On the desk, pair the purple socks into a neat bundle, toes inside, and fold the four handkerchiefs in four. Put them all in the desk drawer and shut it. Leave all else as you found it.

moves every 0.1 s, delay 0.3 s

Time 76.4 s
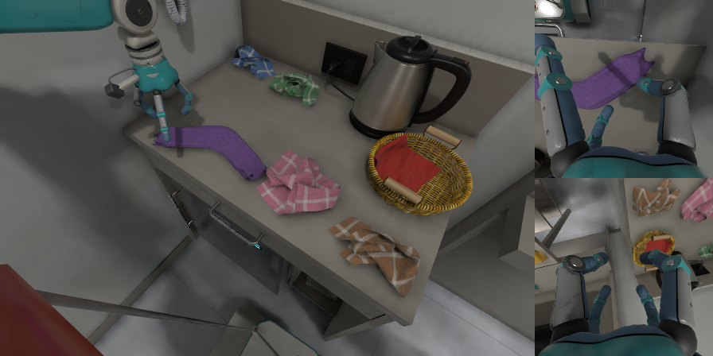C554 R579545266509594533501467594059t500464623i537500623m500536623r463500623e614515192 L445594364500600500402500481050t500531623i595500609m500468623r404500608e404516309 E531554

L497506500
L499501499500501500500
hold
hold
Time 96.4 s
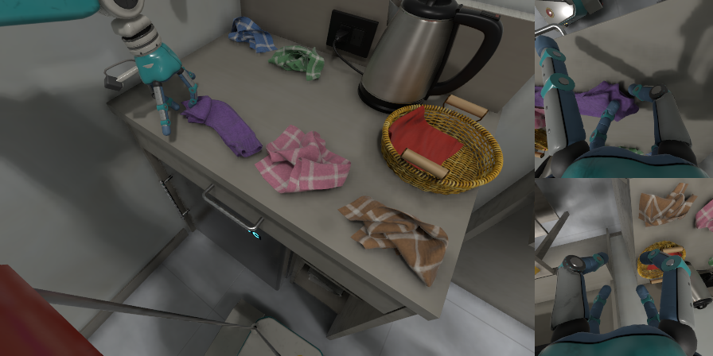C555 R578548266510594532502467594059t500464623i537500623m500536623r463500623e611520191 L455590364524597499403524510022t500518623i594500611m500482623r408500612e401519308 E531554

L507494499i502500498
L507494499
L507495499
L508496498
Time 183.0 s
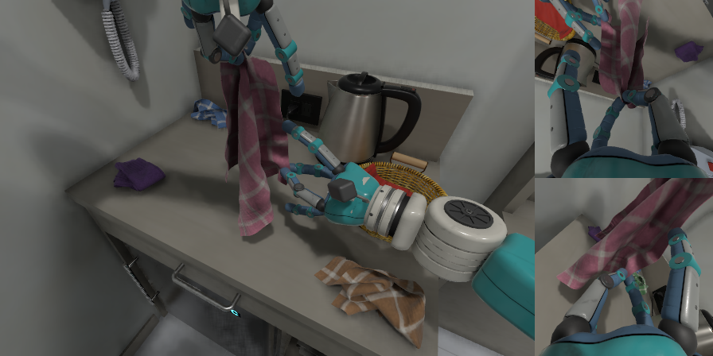C541 R508563325422509562562500578000t500498625i576500622m500506627r425500622e584543229 L493520328503584555439545435000t500507620i576500622m500494619r425500621e421486312 E513541

hold
hold
hold
hold
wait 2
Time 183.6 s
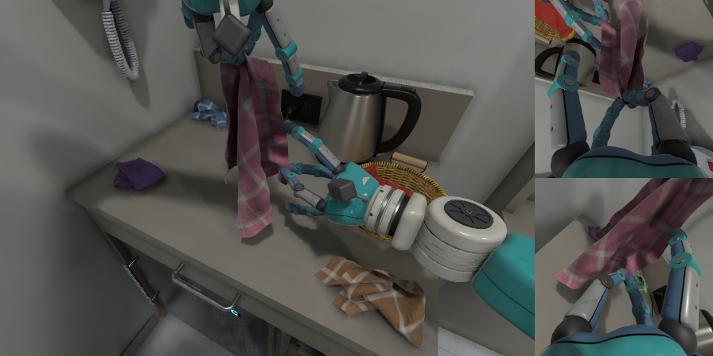C541 R508563325422509562562500578000t500498625i576500622m500506627r425500622e584543229 L493520328503584555439545435000t500507620i576500622m500494619r425500621e421486312 E513541

hold
hold
R499498499499499498500 L497499501499500499500e493493501
R499497499497498495500 L494499502497500497500e488491500
R500495499496498493500 L491499503496499496500
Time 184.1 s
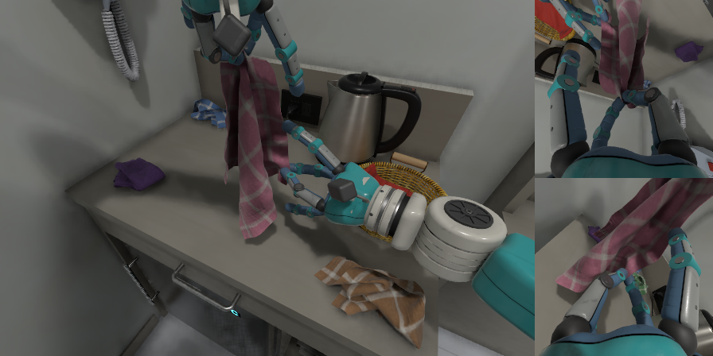C541 R508563325422509562562500578000t500498625i576500622m500506627r425500622e584543229 L493520328503584555439545435000t500507620i576500622m500494619r425500621e421486312 E513541

R500495499495498492500 L489499503495499495500
R498494499494497492500 L488500503495499495500
R498493498494497492500 L487500504495499494500
R499493498494497491500e521430560 L487501505494499494500
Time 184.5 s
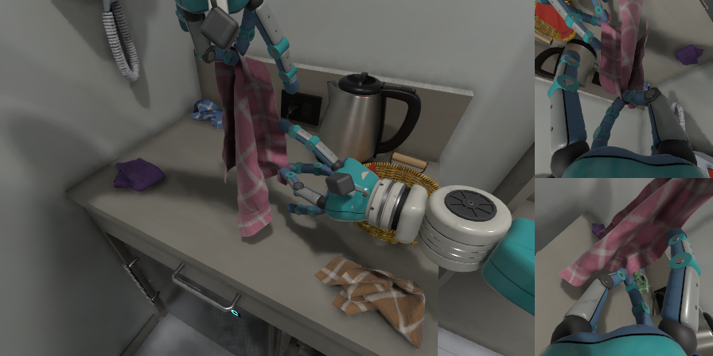C541 R508563325421516560560499580000t500498625i576500622m500506627r425500622e591538235 L491520329506585552441545433000t500507620i576500622m500494619r425500621e417484312 E513541

R501493498493497490500 L487501504494499494500
R501493497493497490500 L487502504494499494500
R500493497493497490500 L487502503494499494500
R499492497493497489500 L487503503494499494500
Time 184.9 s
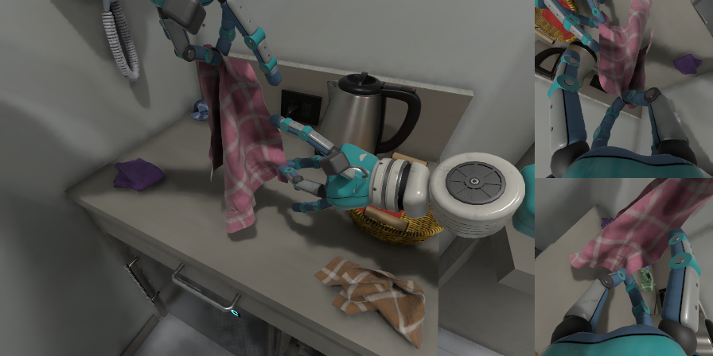C541 R507561324422530555557498582000t500498625i576500622m500506627r425500622e604514257 L486521331512589544446543428000t500507620i576500622m500494619r425500621e408486310 E513541

R498491498493497489500 L487503503494499494500
R498491498493497490500 L488504503494499494500
R498490497493497490500 L489504502494499494500
R498490497493497490500e470455515 L489504502494499493500
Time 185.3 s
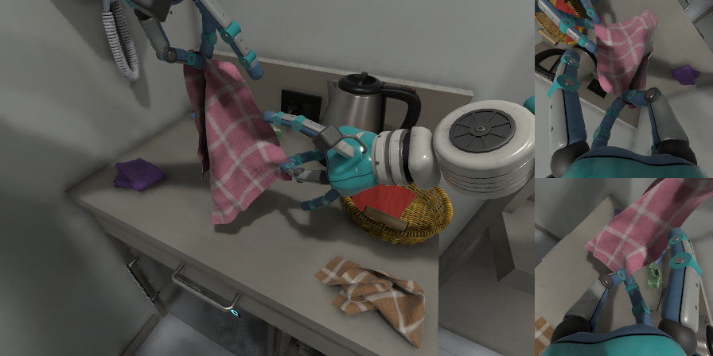C541 R508559323425546548554499584000t500498625i576500622m500506627r425500622e601489273 L481522332519591537450541424000t500507620i576500622m500494619r425500621e398487306 E513541

R497490497493497490500 L488504502494499493500
R498490497494497489500 L488504502493499495500
R498490497495497489500 L490504502493499495500
R498490497495497489500 L491506501493499496500
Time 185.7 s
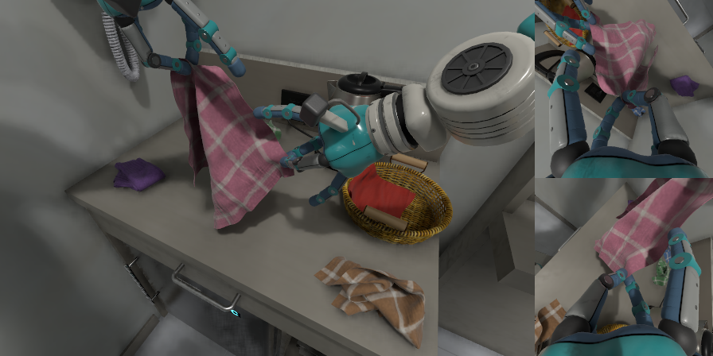C541 R508555323433563539549499587000t500498625i576500622m500506627r425500622e590469281 L476525334529592528456538419000t500507620i576500622m500494619r425500621e391489301 E513541

R498489497495497489500 L491506501493499498500
R498487497495498489500 L490507501492499499500
R498487497495498489500 L491509501492499499500
R497487497495497488500e476479495 L491510501492499499500
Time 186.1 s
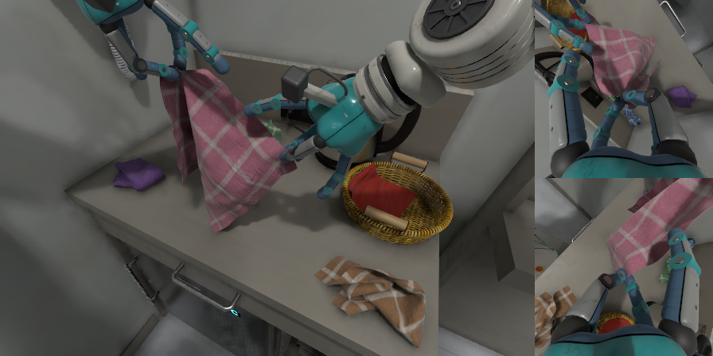C541 R508551322443576530545499589000t500498625i576500622m500506627r425500622e577453283 L471528335536592518460532414000t500507620i576500622m500494619r425500621e386490298 E513541

R496486497495497488500 L491511501492499499500
R497485498495498489500 L492512500492499498500
R497485497495498489500e489490496 L492513500492498498500
R497484496495497489500e492493497 L492514500492498499500
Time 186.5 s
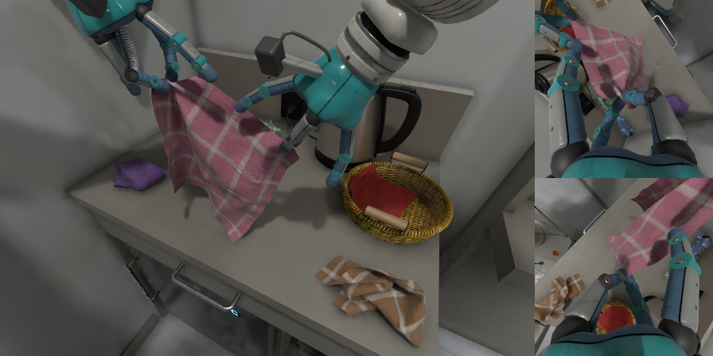C541 R507547321454586523542499591000t500498625i576500622m500506627r425500622e565442281 L468531335537593509461524411000t500507620i576500622m500494619r425500621e385491296 E513541

R496484497495497489500e492496498 L493514499492499499500
R496485497495498490500e493498499 L493514499492499499500
R497486497496498491500e495499499 L493513500493499499500
R498488497497498492500e496501500 L495511499494499499500
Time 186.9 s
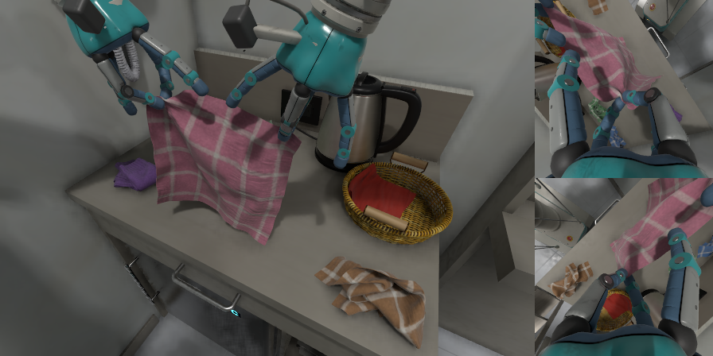C541 R506541319471595513538498592000t500498625i576500622m500506627r425500622e560437279 L464538336539592496464511407000t500506620i576500622m500494619r425500621e384494295 E513541

R498491498497499494500e497502500 L497508498496500499500
R498494498e498501500 L498503499498500500500
hold
hold
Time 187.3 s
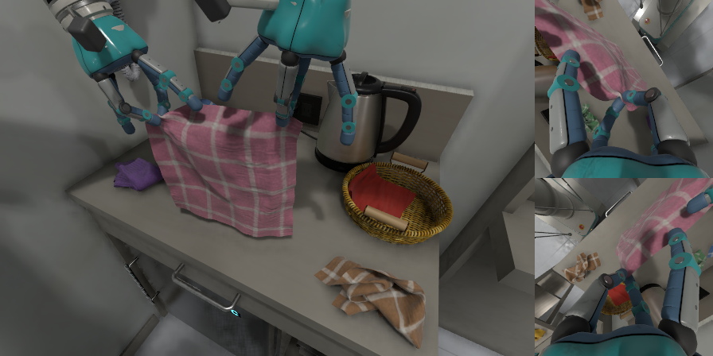C541 R505535318485599507535499594000t500498625i576500622m500506627r425500622e557436279 L461545335541590486466502406000t500506620i576500622m500494619r425500621e385497294 E513541

L500499499
L500499499
hold
hold
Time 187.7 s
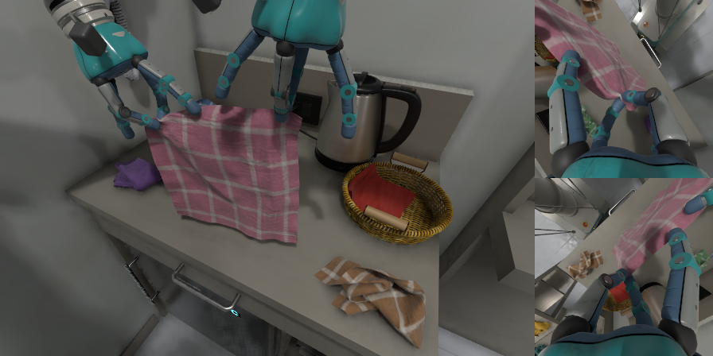C541 R505534318487599505535500594000t500498625i576500622m500506627r425500622e557436279 L460546335541590485466500406000t500506620i576500622m500494619r425500621e385497294 E513541

hold
hold
L500498499
hold
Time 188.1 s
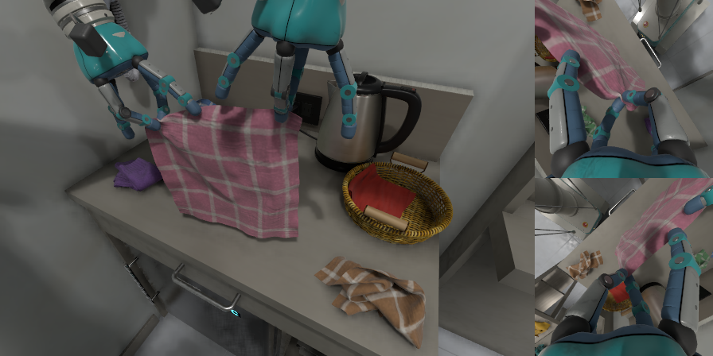C541 R505534318487599505535500594000t500498625i576500622m500506627r425500622e557436279 L460546335541590485466500406000t500506620i576500622m500494619r425500621e385498294 E513541

hold
hold
hold
Re510508504
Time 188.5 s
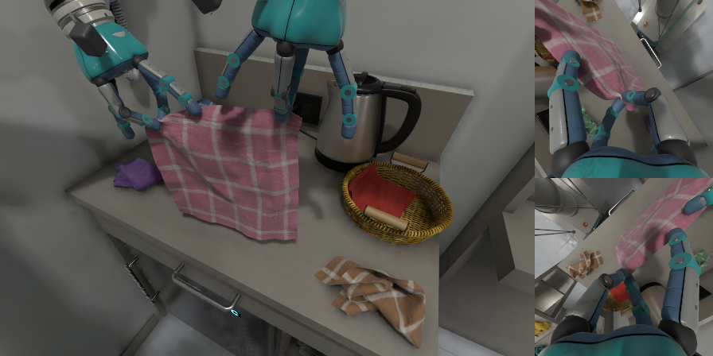C541 R505534318487599505535500594000t500498625i576500622m500506627r425500622e557436279 L461546335541590485466500406000t500506620i576500622m500494619r425500621e385498294 E513541

Re519517508
R501499500e523521508
R501499500e522525508
Re521528507
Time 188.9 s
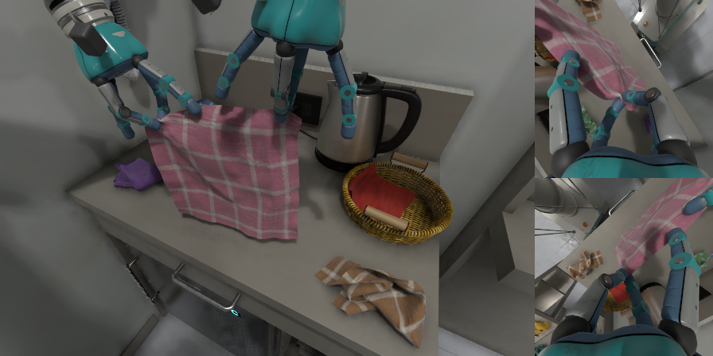C541 R505534318487599505535500594000t500498625i576500622m500506627r425500622e559438280 L461546335541590485466500406000t500506620i576500622m500494619r425500621e385497294 E513541

R500498500501500499500e519531506
Re518532504
Re515533503
R501499499e513536502
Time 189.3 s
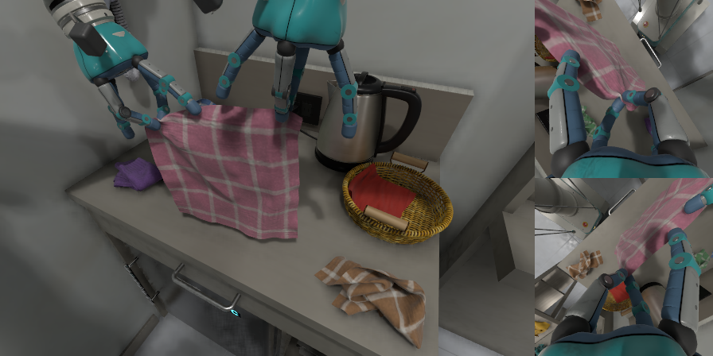C541 R505534318487599505535500594000t500498625i576500622m500506627r425500622e568448283 L461546335541590485466500406000t500506620i576500622m500494619r425500621e385497294 E513541

Re510537500 Le500501500
R500499499e507539498
Re502540497 L500498499
R500499500e500538495
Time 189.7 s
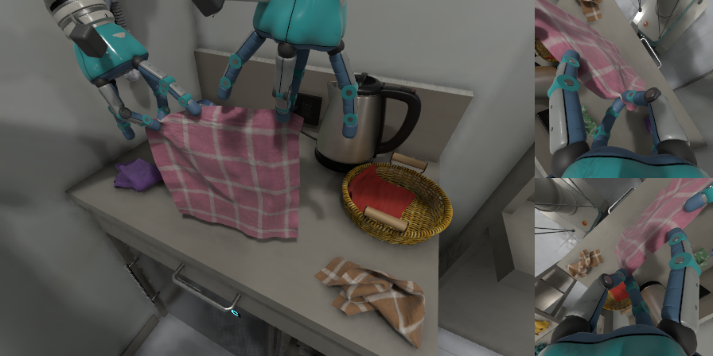C541 R505535318487599505535500594000t500498625i576500622m500506627r425500622e575463284 L461546335541590485466500406000t500506620i576500622m500494619r425500621e385498294 E513541

R500500497501500500500e499528496 L499499496
R498500492e500512498 L497500492501500499500
R495501487502500499500e500505499 L495501488502499499500
R495502486503500498500 L494501487503498499500
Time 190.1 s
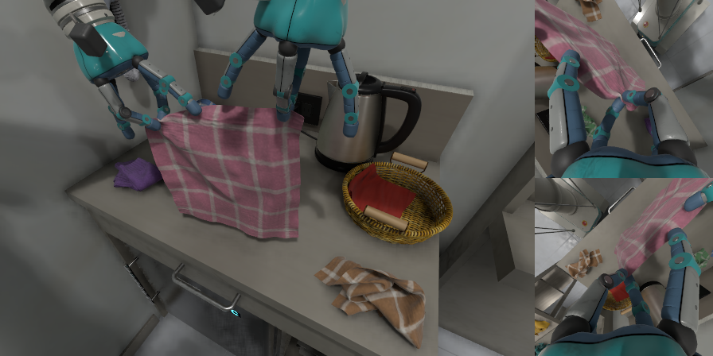C541 R505534318487599505534500594000t500498625i576500622m500506627r425500622e577480283 L461546335541590485466500406000t500506620i576500622m500494619r425500621e385498294 E513541

R497504490504501498500 L496503490504498499500
R499505497505501499500 L499505497504498498500
R502507504505500499500 L503507504504498498500
R505508510505501498500 L504508510505498498500
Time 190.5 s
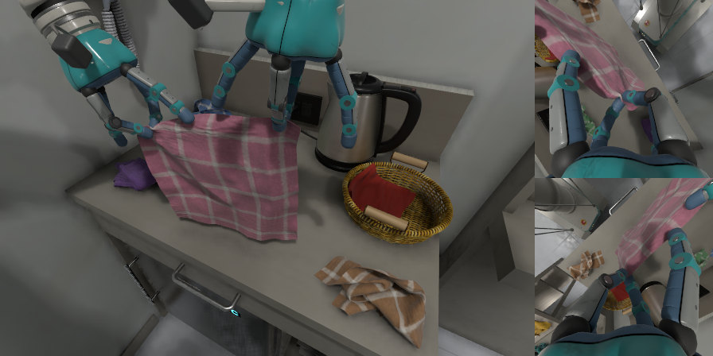C541 R503535314489599509535496594000t500498625i576500622m500506627r425500622e577484282 L459547331543590489467504406000t500506620i576500622m500494619r425500621e381498290 E513541

R505509513505501498500 L505509513505497498500
R505509514505501498500 L506509514505497498500
R505509514505501498500 L506509514505498499500
R505509513504500498500 L505509512504499499500
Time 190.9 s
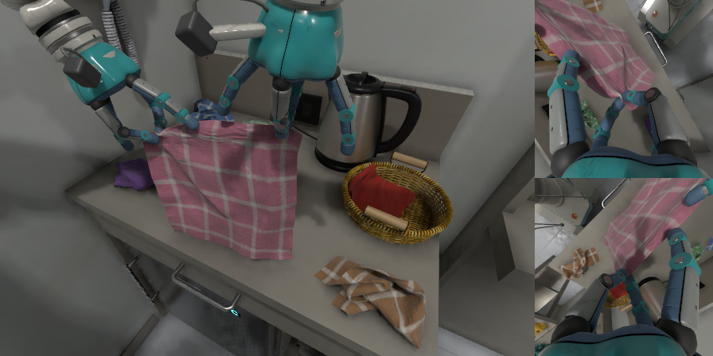C541 R504539317491598516536488593000t500498625i576500622m500506627r425500622e577485282 L460551334546589496471511405000t500506620i576500622m500494619r425500621e380500288 E513541

R505509511504500499500 L504509512503498499500
R504509511504501499500 L504509512503498499500
R505509511503501499500 L505509511503499499500
R505510511503500499500 L505509511503499499500
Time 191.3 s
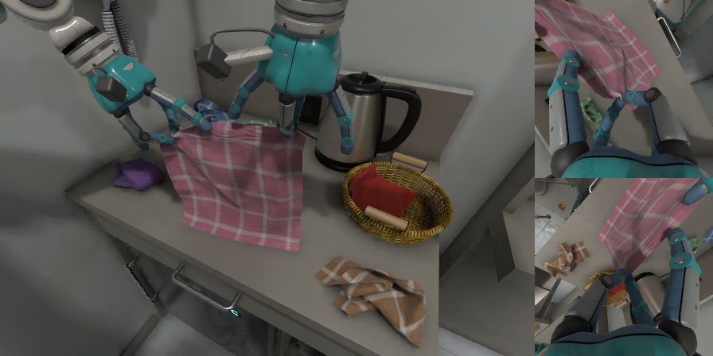C541 R507544323494597523536481591000t500498625i576500622m500506627r425500622e577486282 L462555340547588503474518405000t500506620i576500622m500494619r425500621e383503289 E513541

R504510511503500499500 L505509511503498499500
R504509511503501499500 L504509511503498499500
R504509511504501499500 L504510511503498499500
R504510511504500499500 L504510511503499499500
